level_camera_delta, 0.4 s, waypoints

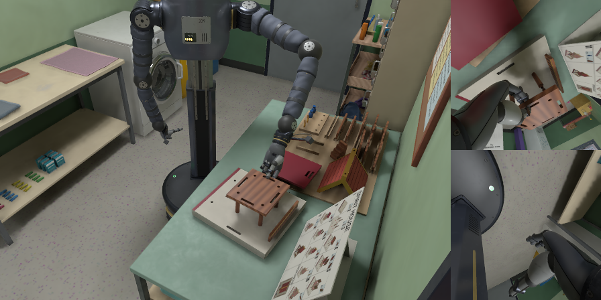R -297 1263 1758, 66 38 64, -66 71 25, 96, tips 15 -12 123, 21 106 124, 4 106 125, -13 107 122, -28 104 102. L 167 863 933, -50 5 -87, -3 -100 -4, 3, tips 15 -46 122, 23 -64 125, 7 -65 124, -10 -43 55, -22 -42 51. Base. Camera 1821, 1 62 78, 100 -1 0

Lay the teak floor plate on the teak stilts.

R500500501499500500500 L500501501500500500497t503479490i499513496m499510497r500500500l501501501 B500500500
